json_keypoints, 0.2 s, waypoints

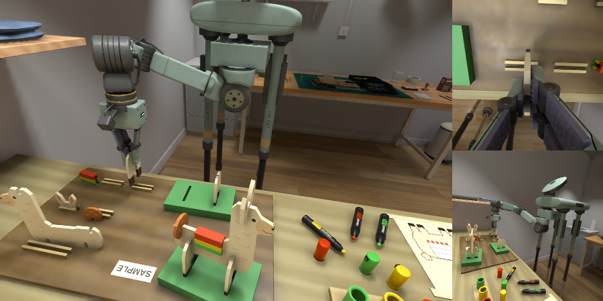R 638 -183 923, 0 -1 -100, 10 -100 1, 5. Base. Camera 1071 147 1251, -84 -17 -51, -22 97 5
{"arm": {"points": [637.5, -181.7, 1042.9, 636.6, -170.1, 922.8, 639.0, -195.2, 923.0]}, "base": [0.0, 0.0, 0.000]}

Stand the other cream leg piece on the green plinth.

{"arm": {"points": [637.5, -126.4, 1048.1, 636.3, -116.6, 928.1, 638.5, -136.5, 928.1]}, "base": [0.5, -0.3, 0.000]}
